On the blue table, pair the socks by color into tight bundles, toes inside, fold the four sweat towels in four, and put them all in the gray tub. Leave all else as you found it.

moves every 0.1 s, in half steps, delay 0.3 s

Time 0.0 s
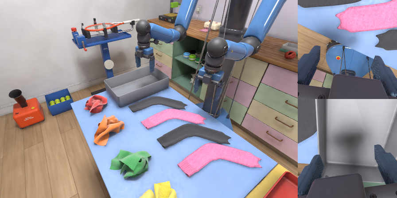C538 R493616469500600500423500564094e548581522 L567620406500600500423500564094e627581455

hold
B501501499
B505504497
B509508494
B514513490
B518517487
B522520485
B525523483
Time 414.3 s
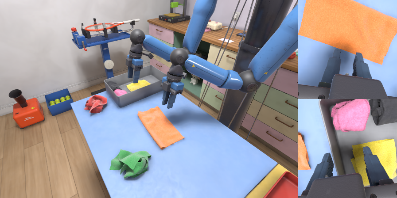C538 R474622450482598488446500584056e553600478 L518629402483597482433502574026e604597400

R495508520501498499500 L484516537508470497500
R496514518504498496500 L482518536510472496500
R499530516505498491500 L481524534511472494500
R500546514507500490500 L484532534514472494500
R500554514508500489500 L485536533513474496500
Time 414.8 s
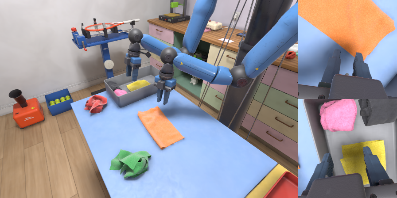C538 R472624456484598489444500583056e553600480 L513634413491599486414500552029e596593404

R502556513508500489500 L485534530513476496500
R502550510507500490500 L486530526510478496500
R502540507505500491500 L490524519508484497500
R501520504 L495512511506492500500
hold
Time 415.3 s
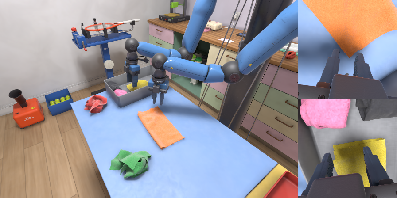C538 R472639460494600496444500583056e551600480 L509644421499600495405500530029e588589406

R500498500 L501498499500500500500
hold
R500500500
L500500500
R500504500501500499500 L500504500
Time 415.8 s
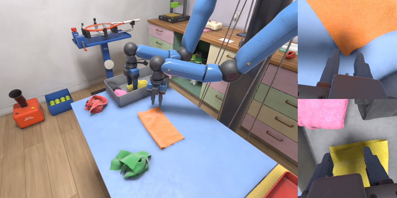C538 R472641460495600497444500583056e551599480 L508644422499600496404500528029e587588406

R500510503 L500508500
R501518504503502497500 L501512499503498500500
R501522504 L501516499
R499522504503500497500 L501518499503498500500
R500524506503500497500 L500518497
R501522504503500497500 L500516497501500499500
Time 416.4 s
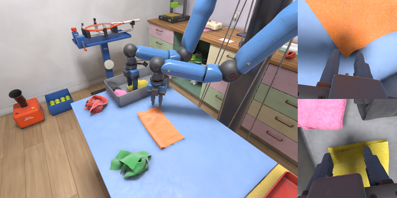C538 R472644460497600498445500583056e551599480 L508647421499600498404500527029e587588406

R501520504501500496500 L500514500503500497500
R500514503 L500510500
hold
L500500500501498501497
L500498500501498501496
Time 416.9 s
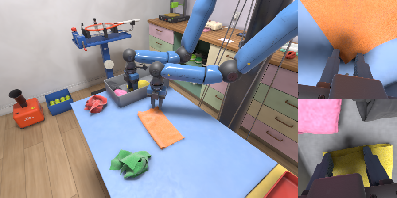C538 R472650462500600500445500583056e550599479 L508652421501600500404501526029e586588406

L501498499500500500509
hold
L500500500
hold
hold
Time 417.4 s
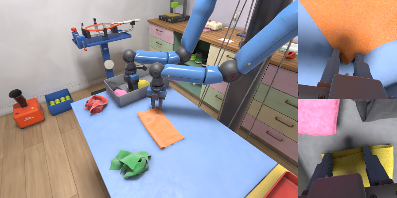C538 R472650462500600500445500583056e550599479 L508651421500600500403500526025e587588405

hold
R500500500 L500502500
R500502500 L500504500
R500502500 L500506500
R500502500 L500506500
R500502500 L501506501
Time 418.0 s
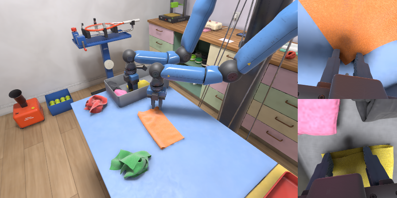C538 R472651462500600500445500583056e550599479 L508652421500600500403500526028e587588405

R500502500
R500502500
R500504500 L500506500
hold
R500504500
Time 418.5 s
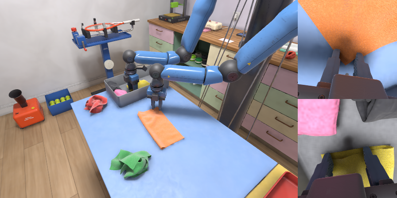C538 R472651462500600500445500583056e550599479 L508653421500600500403500526028e587588405

R500506500500500500493 L503506500500500500497
hold
R500504500500500500490 L500506500500502497493
R500504500500500500493
R500506500500500500490 L501506501501500499490
hold
R500506500500500500491 L501508499500500500490
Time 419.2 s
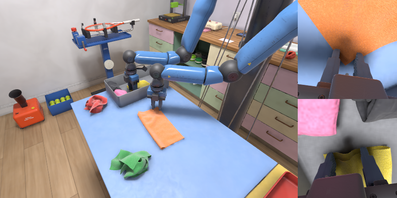C538 R472651462500600500444500583042e550599479 L508653421500600500404500526028e586588406

hold
R500504500499500499493 L503506500500500497500
L503506500500500497492
R500506500500500500493
L503508500
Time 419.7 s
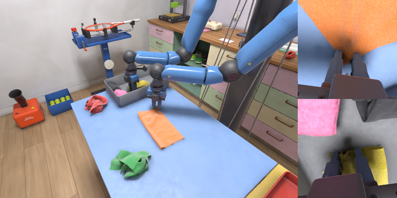C538 R472651462500600500444500583021e550599479 L508653421499600500403499526018e587588405

R500506500500500500494
R500504500 L503506500
R500504500500502500494 L503506500500500497495
R500506500500500500494 L501506499500500497495
hold
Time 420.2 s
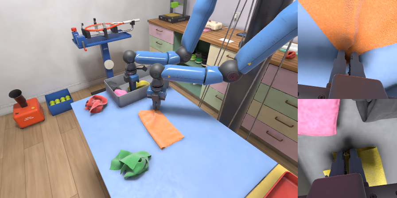C538 R472651462500600500444500583011e550599479 L508653421499600500404499526010e587588406

R500504500
hold
R500504500500500500490
hold
hold
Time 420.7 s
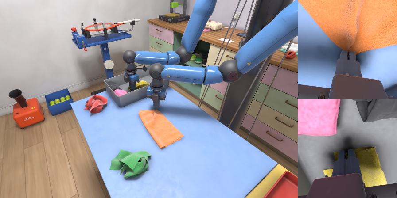C538 R472651462500600501444499583004e550599479 L508653421500600500404500526002e586588406

R501494501499500501500 L499498496
R504484501496500504500 L496488493497500500500
R506476503494500506500 L491478492
R507468504494500506500 L490470493496502501500
R509466505493500507500 L490468490496502501500
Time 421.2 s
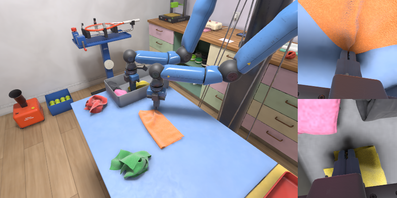C538 R473650462498600499444500583004e551600480 L508652420500600499404500526002e586588406

R509468505495500509500 L488470489496502501500
R511468505495500509500 L486474486496502501500
R514470508495500509500 L487476485494502500500
R517472511495500509500 L486476483494502500500
R521472512493498510500 L486476483496504501500
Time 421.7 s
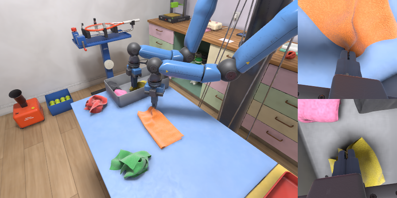C538 R476640464490599493444500583004e557601482 L504643417498600495404500528002e584586405

R524470515493498510500 L487478479496504501500
R527472518493500510500 L485480478496504501500
R529476516493500507500 L483480478496504501500
R529480516494498506500 L483482478496502501500
R529484516496498507500 L484484476496502501500
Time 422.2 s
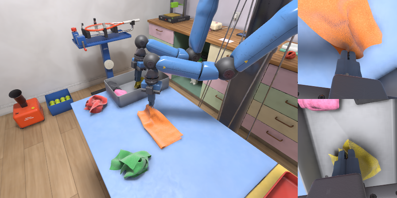C538 R481632467481597487444500583004e567603484 L500637412497600491405500531002e581584405

R529488519497500506500 L484486476497504500500
R533490521497500503500 L483488475499504501500
R536492523497498503500 L483488475499504501500
R534492522 L484488476
R533494521499498501500 L481490476500504500500
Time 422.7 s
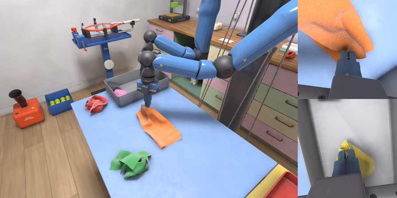C538 R490628472476596483443500582004e577603485 L495633405496599488406500534002e577581403

R530496518 L480494478499504501500
R524500515499500501500 L483498481499504501500
R519506512500498500500 L483504483
R516514510503498497500 L483512483501502499500
R513518507503498497500 L483516486
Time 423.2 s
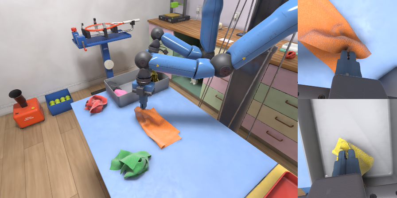C538 R499627478474595481441500581004e587602485 L490631398495599487407500537002e573578400

R510518504503498497500 L486514489503502500500
R506510503 L494508494
L499502499
hold
hold
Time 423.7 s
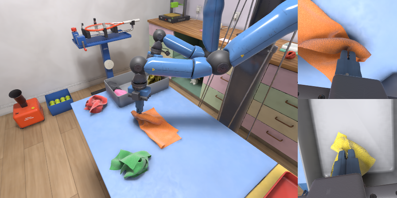C538 R501631480477596483440500580004e590602484 L487635395496599489408500539002e569574399

hold
L504502507
L509504514501498499500
L512504520
L515504522503496500500
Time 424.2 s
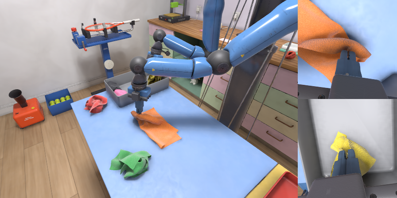C538 R501631480477596483440500580004e590602484 L487635397496599489408500539002e570574399

L517508525503496500500
L517510525501496499500
L517508525501496499500
L517510525504496499500
L517514525504496499500
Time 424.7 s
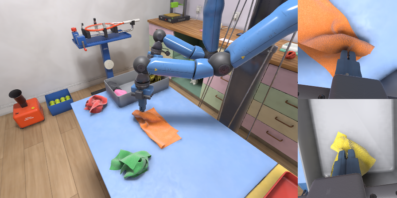C538 R501631480477596483440500580004e590602484 L491637402497600491407500536002e573577401

L516514524504496499500
L516516524504496499500
L516520524504496499500
L516520524504496499500
L515518522504496499500
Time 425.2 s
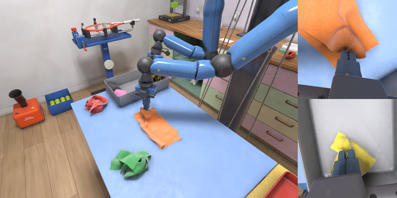C538 R501631480477596483440500580004e590602484 L496641410498600495405500531002e576580403

L515518520503496500500
L513520518503496500500
L513520518504498499500
L512518517504498499500
L512516514503498500500
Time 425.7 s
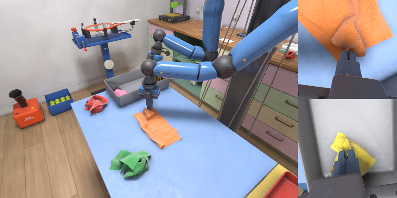C538 R501631480477596483440500580004e590602484 L500647416499600498404500528002e579583405

L509514511503498500500
hold
L501502501
hold
hold
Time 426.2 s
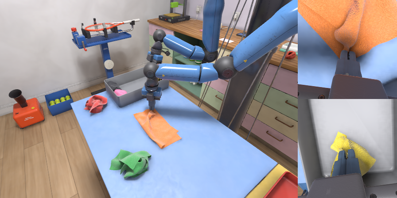C538 R501631480477596483440500580004e590602484 L502650419500600500404500526002e580584405

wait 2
L501498501
L504498504499498499500
L506500506
L503500506499500501506
hold
L501498501500500500509
L500498500
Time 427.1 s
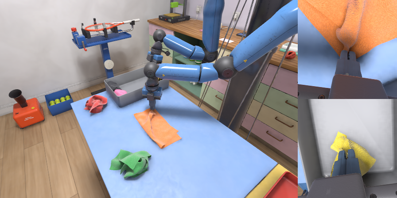C538 R501631480477596483440500580004e590602484 L503650419500600500403500526002e581584406

L500500500500500500506
L500500500
L500498500500500500505
hold
L500498500500500500503
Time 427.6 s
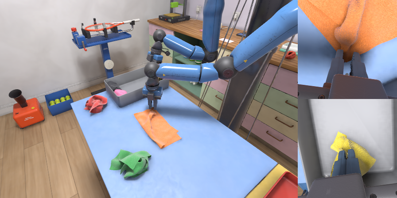C538 R501631480477596483440500580004e590602484 L503651420500600499403500526017e581584406

L500494500
L500486500500502500500
L501474499500504500500
L503464497500506500503
L503464497500506500500
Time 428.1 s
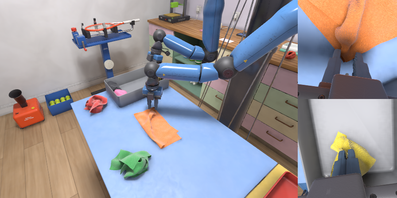C538 R501631480477596483440500580004e590602484 L503649420500600499403500526025e581584406

L503470497500504500500
L501482499
hold
hold
hold
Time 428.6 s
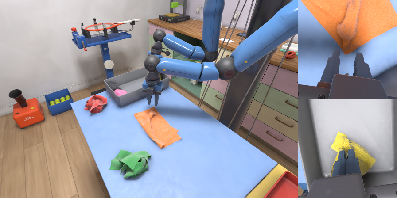C538 R501631480477596483440500580004e590602484 L503641419500600500405500530028e582585405

L508494491500510500500
L515486481499518501500
L519480474496522501500
L522476471496526501500
L523476470497530500500
L525478468497532500500
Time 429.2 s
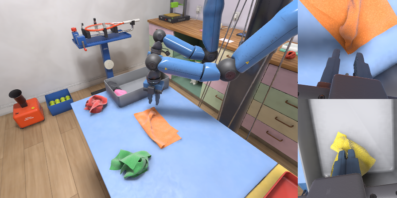C538 R501631480477596483440500580004e590602484 L506638416499600498409500541028e585587404

L526480467497532503500
L528482466497532503500
L528484466496530501500
L526488464496530501500
L530492463497532503500
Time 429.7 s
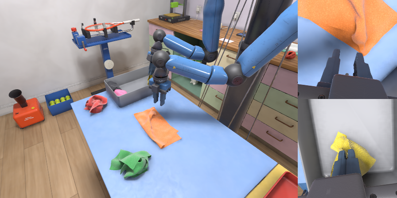C538 R501631480477596483440500580004e590602484 L512632408496600497423499564028e593592400

L532494461497532503500
L530494460497532503500
L532496458499534504500
L535496458500534503500
L533496460499532501500
